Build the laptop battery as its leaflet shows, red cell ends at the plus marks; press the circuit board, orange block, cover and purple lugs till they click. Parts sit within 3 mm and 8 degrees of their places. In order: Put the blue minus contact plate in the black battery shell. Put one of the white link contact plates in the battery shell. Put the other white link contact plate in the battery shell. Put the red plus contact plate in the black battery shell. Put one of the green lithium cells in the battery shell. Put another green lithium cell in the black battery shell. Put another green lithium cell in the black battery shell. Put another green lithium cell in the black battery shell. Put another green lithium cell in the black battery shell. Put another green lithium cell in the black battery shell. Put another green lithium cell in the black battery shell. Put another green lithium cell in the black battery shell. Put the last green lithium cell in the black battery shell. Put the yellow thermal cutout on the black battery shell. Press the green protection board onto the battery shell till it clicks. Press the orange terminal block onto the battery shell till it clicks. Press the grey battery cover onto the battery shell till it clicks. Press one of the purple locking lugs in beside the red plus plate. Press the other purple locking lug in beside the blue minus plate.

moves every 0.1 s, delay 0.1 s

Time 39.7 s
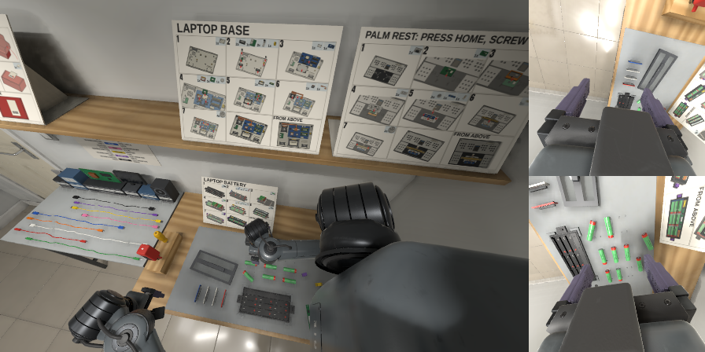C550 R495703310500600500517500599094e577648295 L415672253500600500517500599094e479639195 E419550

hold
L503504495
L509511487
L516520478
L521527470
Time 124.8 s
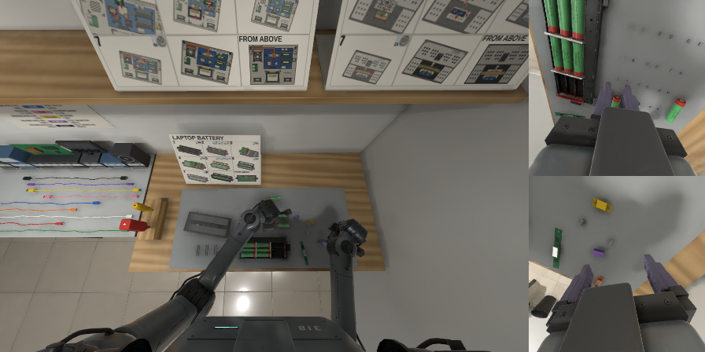C569 R578717261500600500570500572094e550645180 L505722279500599488495512599022e451649218 E500569

L514500557506498500500
L513500552505498500500e512484547
L511501543505497500500e509482544
L509501536505498500500
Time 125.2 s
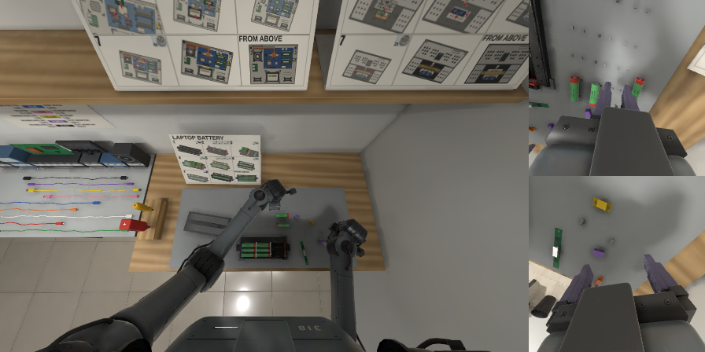C569 R578717262500600500570500572094e550645180 L511722302500600496491504599022e456642239 E500569

L505503524504499500500
L503505513503499500500
L502504505
hold
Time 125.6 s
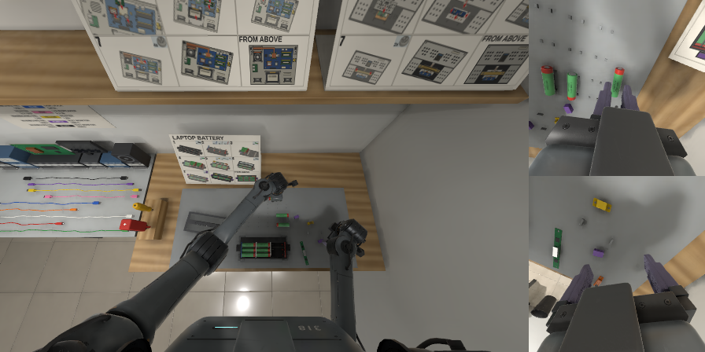C569 R578717261500600500570500572094e550645180 L513724309500600500490500599022e458639245 E500569

L500501500
hold
hold
hold
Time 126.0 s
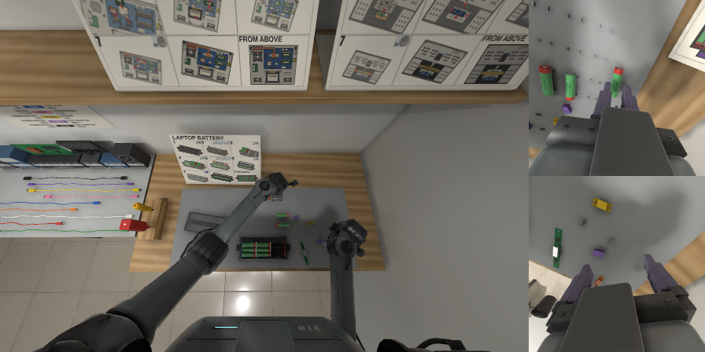C569 R578717261500600500570500572094e550645180 L513724309500600500490500599022e459638245 E500569

L501510499500500500508
L501519499
L501518499500501500500
L500512500
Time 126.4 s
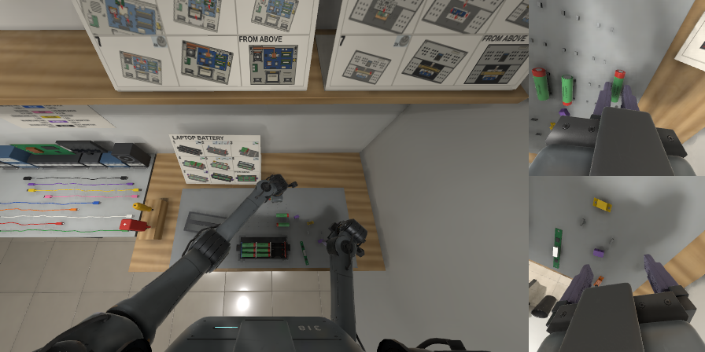C569 R578717261500600500570500572094e550645180 L513730309500600500490500599022e460637247 E500569

L500507500
hold
hold
hold
hold
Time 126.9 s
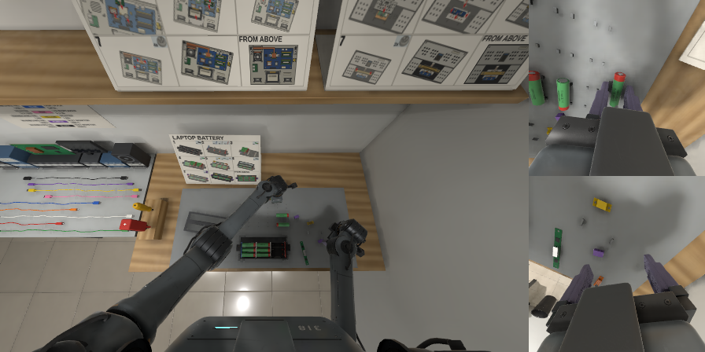C569 R578717261500600500570500572094e550645180 L513732309500600500490500600030e462636249 E500569

hold
L500500500500500500470
hold
hold
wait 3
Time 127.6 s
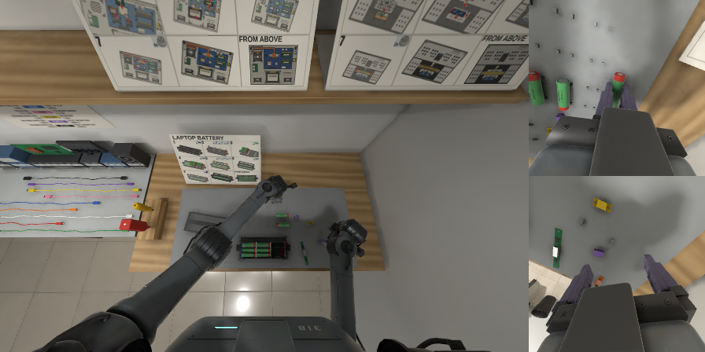C569 R578717261500600500570500572094e550645180 L513732309500600500490500600017e462636248 E500569

L500493499500505500500
L500482496501513500500
L500477488501524499500
L500481476501534499500
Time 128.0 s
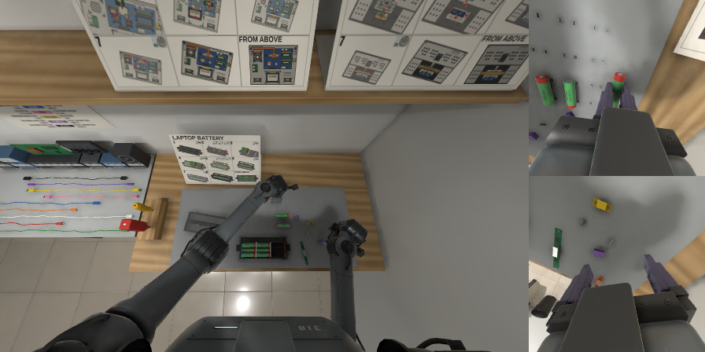C569 R578717262500600500570500572094e550645180 L513727308500600501504499600017e459638246 E500569

L501487467502541500500
L502494463502545499500
L502498462501547498500
L502500461501549498500
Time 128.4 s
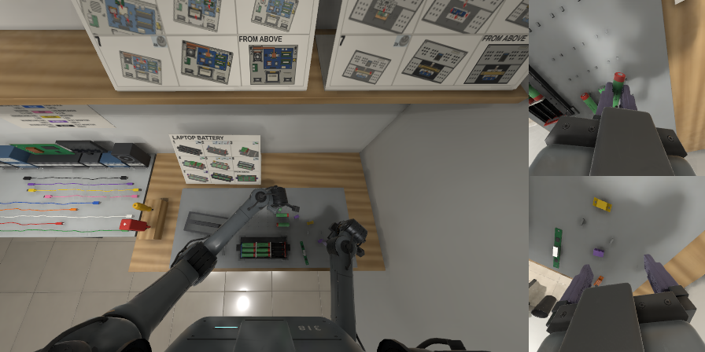C569 R578717261500600500570500572094e550645180 L514722292504600504569495572017e447645236 E500569

L503500461501551498500
L503500460501553498500e484500503
L503500461500554497500e486498509
L502501461499554497500e489497510
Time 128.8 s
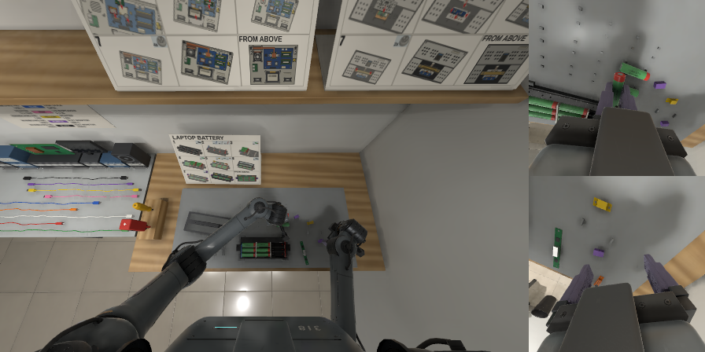C569 R578717261500600500570500572094e550646180 L515722274509600501600491501017e439645237 E500569

L502501460498554498500e494496510
L502500459498552498500e498495511
L501500460498550498500e500494514
L500501460497548498500e504494513
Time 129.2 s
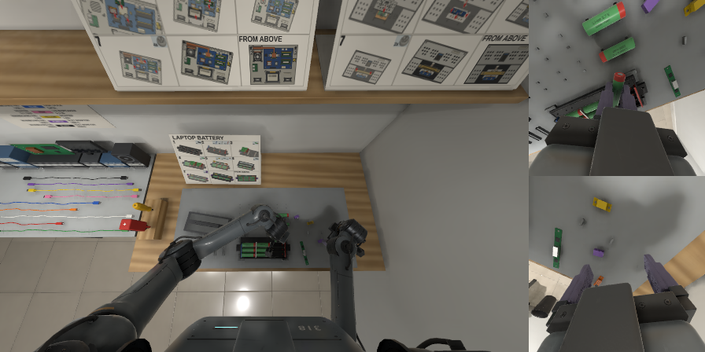C569 R578717261500600500570500572094e550645180 L516722259510599493577488437017e437644240 E500569

L500502461497545499500e509495510
L500503463497543500500
L500505471497537500500
L500507484498527500500
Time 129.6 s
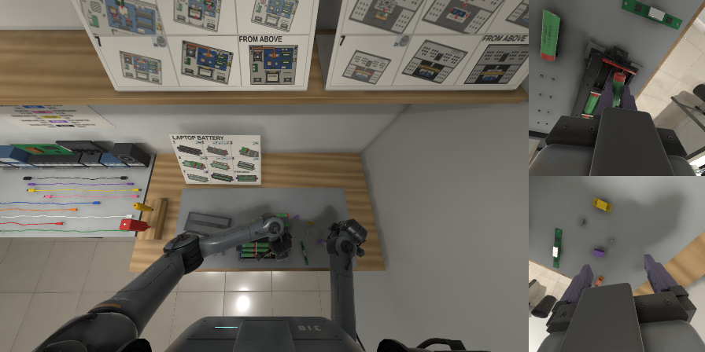C569 R578717261500600500570500572094e550645180 L516723242503599484520484403017e440642244 E500569

L499507494499515500500
L499503498500506500500
hold
hold
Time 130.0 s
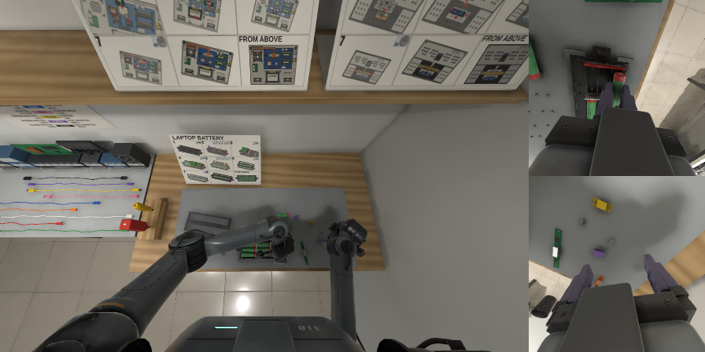C569 R578717261500600500570500572094e550645180 L516725239500599483500483401017e444641246 E500569

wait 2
L500503500
L500506500
L500509500
L500510500
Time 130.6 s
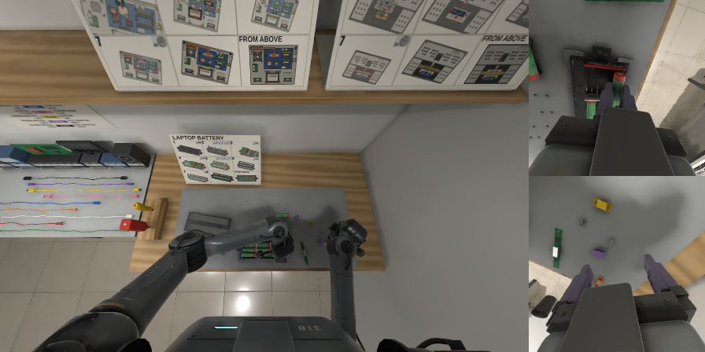C569 R578717261500600500570500572094e550645180 L516727239500599483500483401017e444641245 E500569

L500508500
L500506500
hold
L500501500
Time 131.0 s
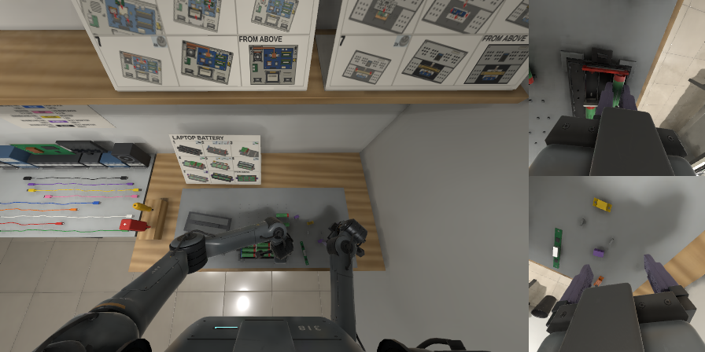C569 R578717261500600500570500572094e550645180 L516731239500599483500483401017e444641245 E500569

hold
hold
L500500500500500500510
L500500500500500500505
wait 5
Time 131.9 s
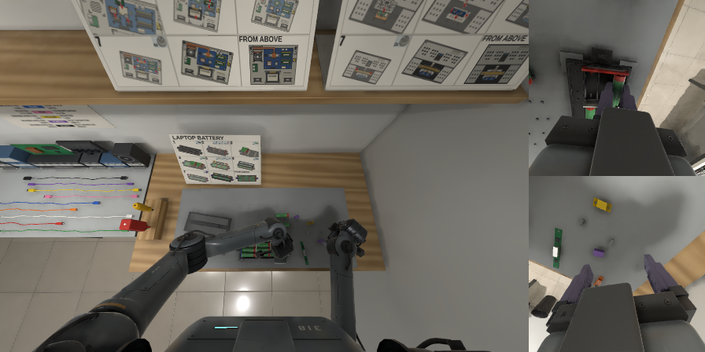C569 R578717261500600500570500572094e550645180 L516731239500599483500483401017e444641245 E500569

hold
L500498500
L501489503
L502480509501500500500
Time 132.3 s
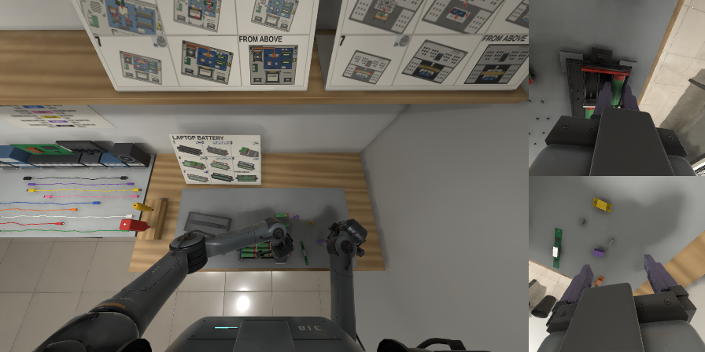C569 R578717261500600500570500572094e550645180 L516730239500599483500483401022e444641245 E500569

L505480528503500500500
L507486546504500500500
L509493556505500500500
L510498559505500500500
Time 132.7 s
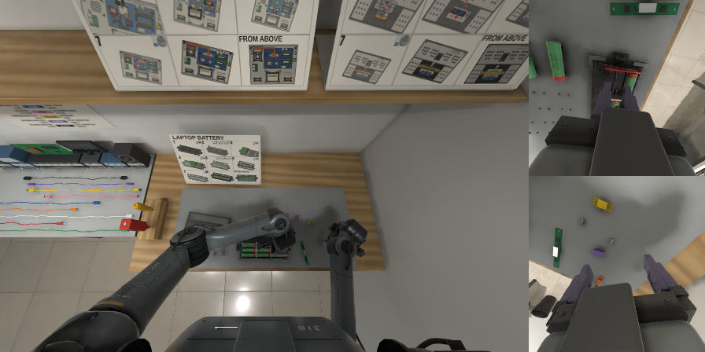C569 R578717261500600500570500572094e550645180 L517723251500599487501487401022e446638250 E500569

L510500556505500500500
L509500551505500500500
L507501542505500500500
L505502533505500500500
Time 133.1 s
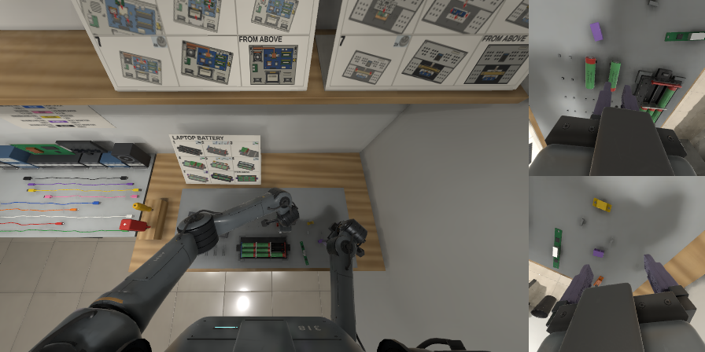C569 R578717261500600500570500572094e550645180 L522722275500600494501494400022e454631259 E500569

L503504521504500500500
L502505511503500500500
L500504504
hold
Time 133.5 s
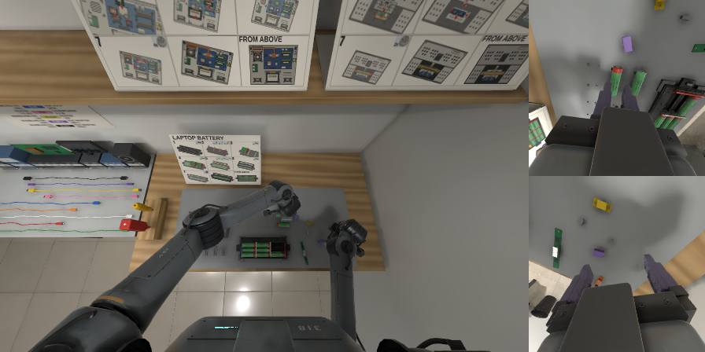C569 R578717261500600500570500572094e550645180 L523724286500600500501500400022e458628261 E500569

hold
hold
L499510500500500500508
L499520501
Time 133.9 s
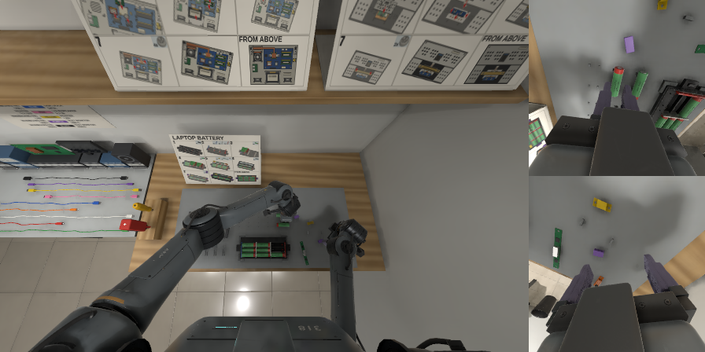C569 R578717261500600500570500572094e550645180 L523724286500600500501500400022e457628261 E500569

L499519500
L500512500
L500507500
hold
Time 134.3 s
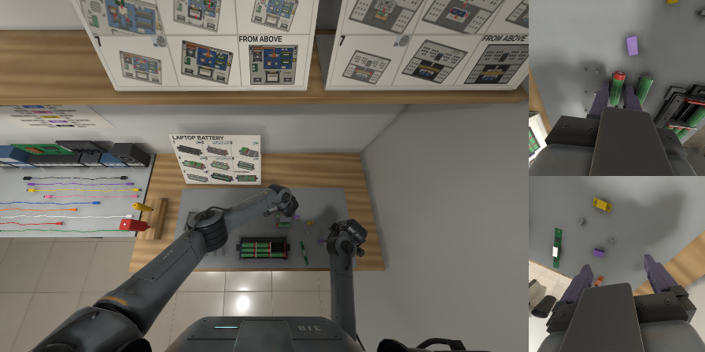C569 R578717261500600500570500572094e550645180 L523732286500600500500500400030e461628260 E500569

hold
hold
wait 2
L500500500500501500470
hold
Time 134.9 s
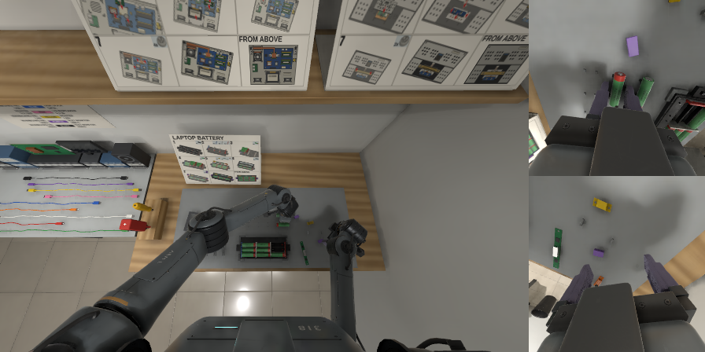C569 R578717261500600500570500572094e550645180 L523732286500600500500500400030e461628259 E500569

hold
hold
hold
hold
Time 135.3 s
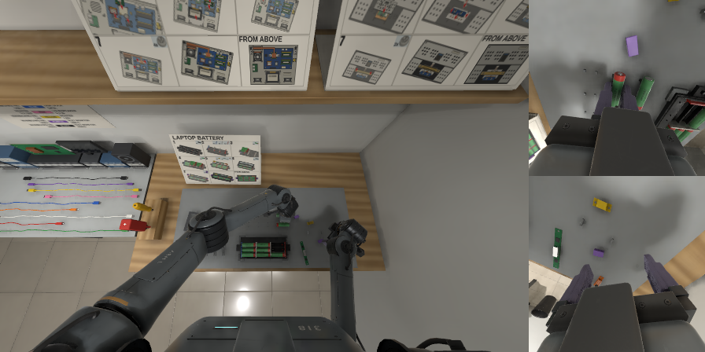C569 R578717261500600500570500572094e550645180 L523732286500600500500500400017e461628260 E500569

L500494499
L500484497498500500500
L497478486497499500500
L494478468495499500500
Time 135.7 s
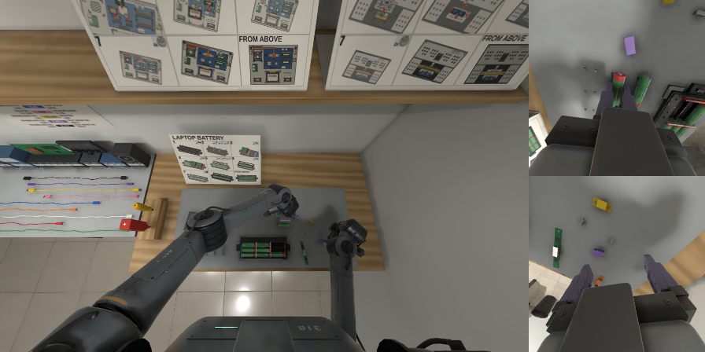C569 R578717261500600500570500572094e550645180 L523729286500600499500499400017e459628260 E500569

L491485453493500500500e479512492
L490493446492500500500
L490499445492500500500
L491501449492500500500
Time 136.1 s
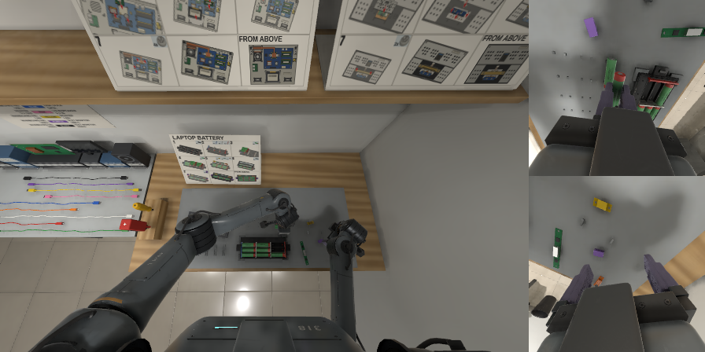C569 R578717262500600500570500572094e550645180 L519722268500600490500490400017e450633257 E500569

L493503456492500500500
L495504465493500500500
L496505475494500500500e498502497
L497507487496500500500e500498504
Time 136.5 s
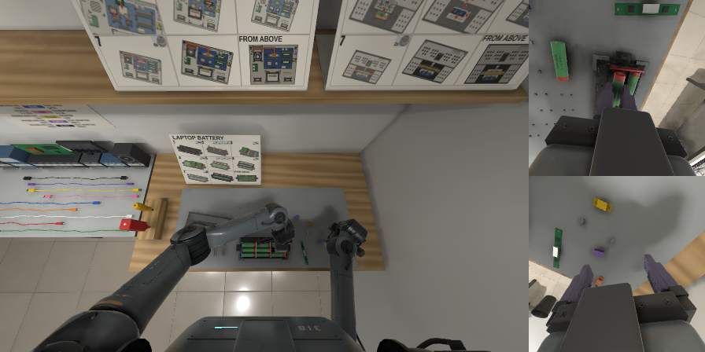C569 R578717261500600500570500572094e550645180 L516723247501598478500478402017e445638250 E500569

L499506496e501498504
hold
hold
L500500500
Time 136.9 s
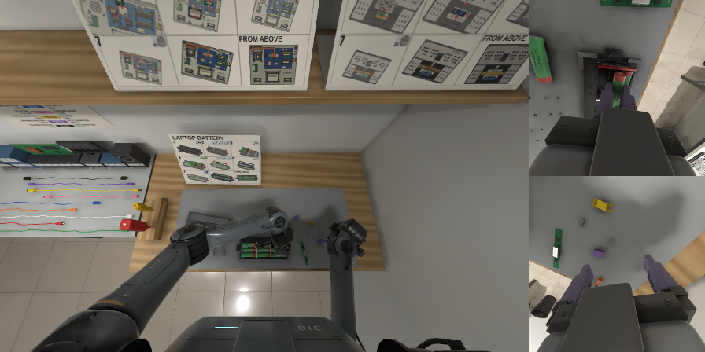C569 R578717261500600500570500572094e550645180 L516725245500597476500476403017e445638251 E500569

hold
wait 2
L500502500
L499506500
L499509500
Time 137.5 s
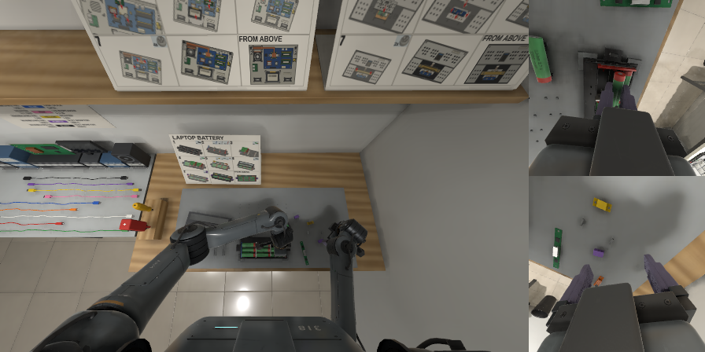C569 R578717261500600500570500572094e550645180 L516726245500597476501476403017e445638251 E500569

L500510500
L500508500
L500506500
L500503500
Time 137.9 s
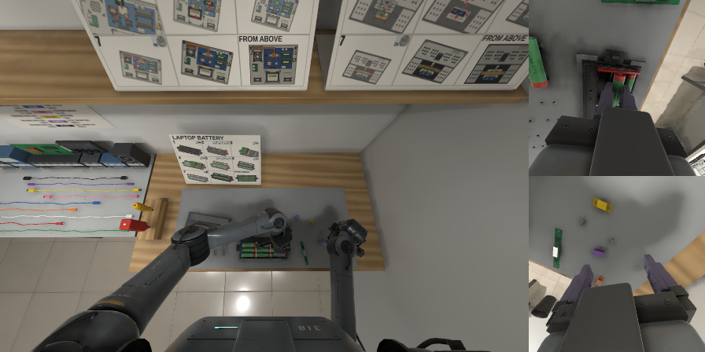C569 R578717261500600500570500572094e550645180 L515730245500597476501476403017e446638250 E500569

hold
hold
L500500500500500500510
L500500500500500500505
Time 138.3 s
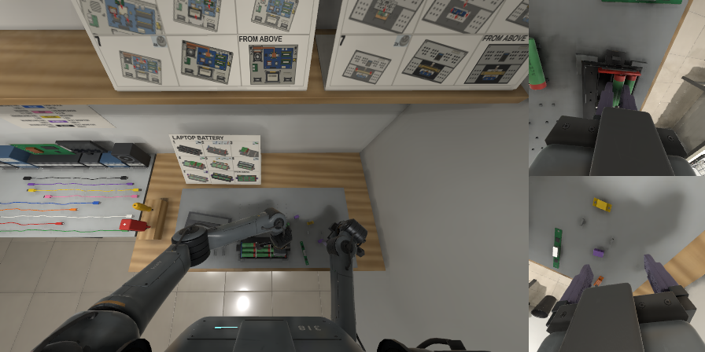C569 R578717261500600500570500572094e550645180 L515730245500597476500476403017e446638250 E500569

hold
hold
hold
hold
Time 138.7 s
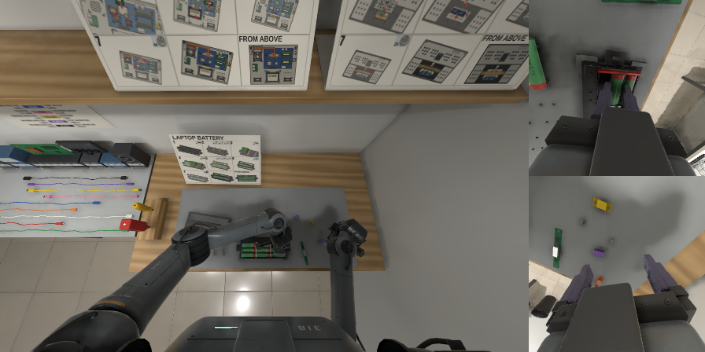C569 R578717261500600500570500572094e550645180 L515730245500597476500476403022e446638250 E500569

L500499500
L500491502501500500500
L501482506502500500500
L506481522504500500500
